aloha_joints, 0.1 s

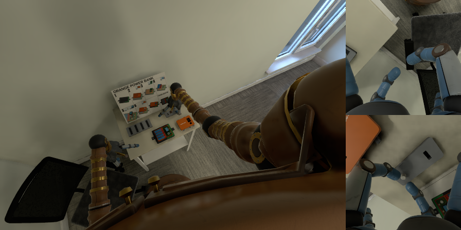R joints 26 25 -40 55 16 -76 2, 682 -282 24, 0 0 -100, 100 9 0, 23, tips 0 -21 163, 146 0 158, 0 21 163, -146 0 157. L joints -32 -13 25 108 5 -95 14, 447 232 108, 0 0 -100, -100 -9 0, 26, tips 0 23 163, 146 0 157, 0 -23 163, -146 0 158. Torso joints 660. Base. Camera 97 -25 1086, 45 -18 -87, -37 -93 0
[-0.563, -0.235, 0.429, 1.881, 0.095, -1.662, 0.246, 0.14, 0.000, 0.023, 0.163, 0.146, 0.000, 0.157, 0.000, -0.023, 0.163, -0.146, 0.000, 0.158, 0.456, 0.444, -0.694, 0.966, 0.284, -1.327, 0.030, 0.12, 0.000, -0.021, 0.163, 0.146, 0.000, 0.158, 0.000, 0.021, 0.163, -0.146, 0.000, 0.157, 0.660, 0.000, 0.000, 0.000]

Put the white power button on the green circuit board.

[-0.563, -0.236, 0.428, 1.883, 0.096, -1.662, 0.247, 0.13, 0.000, 0.023, 0.163, 0.147, 0.000, 0.157, 0.000, -0.023, 0.163, -0.145, 0.000, 0.158, 0.444, 0.449, -0.691, 0.929, 0.289, -1.291, 0.028, 0.12, 0.000, -0.022, 0.163, 0.146, 0.000, 0.158, 0.000, 0.021, 0.163, -0.146, 0.000, 0.158, 0.660, 0.000, 0.000, 0.000]
